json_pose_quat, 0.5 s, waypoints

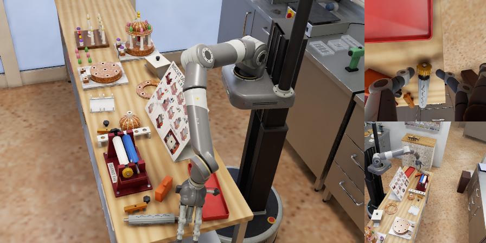R 420 562 48, 21 -1 -98, 5 100 0, 52, tips 0 -39 176, 30 125 157, 0 37 178, -30 125 157. Base. Camera 625 1538 1333, -14 -76 -64, -99 13 5
{"arm": {"position": [0.420, 0.562, 0.048], "rotation": [0.104, 0.023, 0.994, -0.004], "gripper": 0.052, "thumb": [0.000, -0.039, 0.176], "index": [0.030, 0.125, 0.157], "middle": [0.000, 0.037, 0.178], "ring": [-0.030, 0.125, 0.157]}, "base": [0.000, 0.000, 0.000]}

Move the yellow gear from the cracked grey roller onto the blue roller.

{"arm": {"position": [0.420, 0.561, 0.030], "rotation": [0.104, 0.023, 0.994, -0.003], "gripper": 0.053, "index": [0.030, 0.124, 0.157], "ring": [-0.030, 0.124, 0.157]}, "base": [0.000, 0.000, -0.001]}
